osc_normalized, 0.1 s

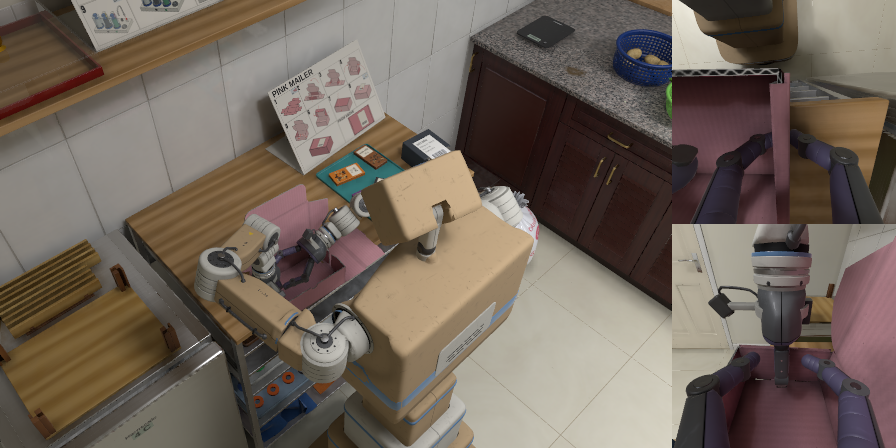R 408 98 104, 7 96 -28, 100 -7 0, 48, tips 0 -36 146, 0 28 146. L 410 146 27, 3 -1 -100, 5 100 -1, 3, tips 0 11 144, 0 -9 144. Base. Camera -455 704 1484, 48 -46 -75, -69 -73 0

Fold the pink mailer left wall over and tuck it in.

[0.012, 0.088, -0.009, 0.000, 0.000, 0.000, 0.16, 0.000, 0.000, 0.000, 0.000, 0.000, 0.000, 0.000, 0.000, 0.000, 0.000, 0.000, 0.000, 1.00, 0.000, 0.000, 0.000, 0.000, 0.000, 0.000, 0.000, 0.000, 0.000]
